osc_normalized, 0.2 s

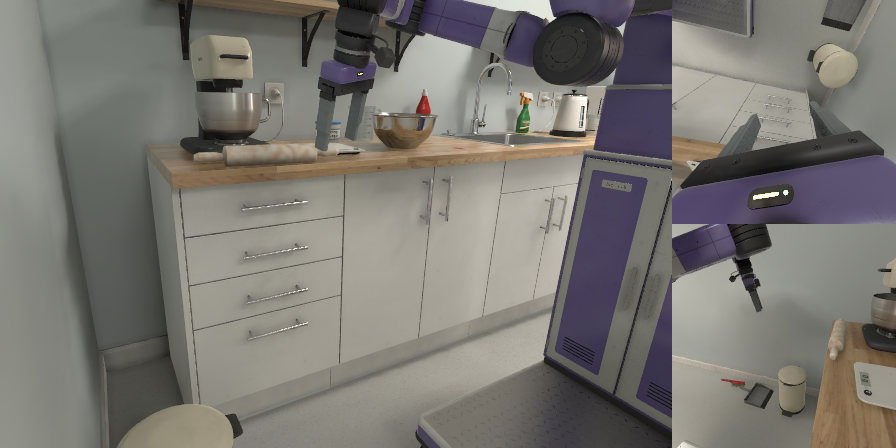R 687 -218 1023, -1 -30 -95, 91 40 -13, 85. Camera 1090 494 1107, -47 -83 -30, -87 49 2

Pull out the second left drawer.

[-0.007, -0.141, -0.131, -0.058, -0.069, -0.197, -0.44]
